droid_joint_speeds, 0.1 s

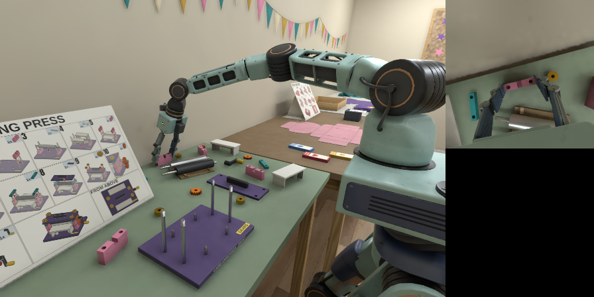R joints -151 -81 -116 61 -78 54 30, 769 -27 838, 34 2 -94, 1 -100 -2, 75. Torso joints 385. Base. Camera 43 638 1203, 53 -79 -33, -83 -56 3

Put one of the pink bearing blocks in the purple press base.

[0.07, 0.24, 0.01, 0.25, 0.04, 0.13, 0.27, 0.53, 0.000, 0.000, 0.000, 0.00]
